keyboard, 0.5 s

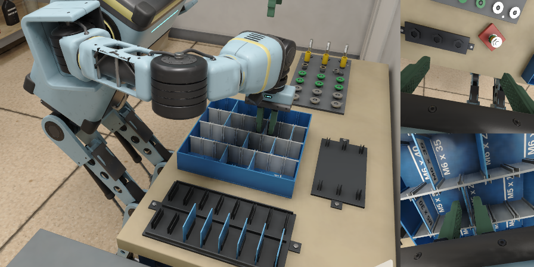R 170 576 794, -1 100 0, -94 -1 35, 20. L 229 386 1161, -1 100 0, -34 0 -94, 110. Base. Camera 631, 0 60 80, 100 0 0

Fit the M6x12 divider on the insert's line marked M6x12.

R> a30 r36 s46
